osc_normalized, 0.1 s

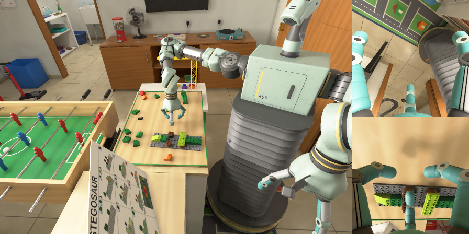R 230 -432 62, -1 0 -100, 3 100 0, 51, tips 0 -34 133, 29 16 133, -29 16 133. L 529 137 261, 0 0 -100, 0 -100 0, 142, tips 0 82 147, 71 -41 147, -71 -41 147. Base. Camera 862 31 708, -64 -45 -62, -54 84 -5

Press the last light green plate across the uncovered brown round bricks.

[-0.123, -0.099, -0.011, -0.001, 0.001, -0.151, 0.28, 0.000, 0.000, 0.000, 0.000, 0.000, 0.000, 0.000, 0.000, 0.000, 0.000, 0.000, 0.000, 0.000, 0.000, 0.000, -1.00, 0.000, 0.000, 0.000, 0.000, 0.000, 0.000, 0.000, 0.000, 0.000, 0.000, 0.000, 0.000]
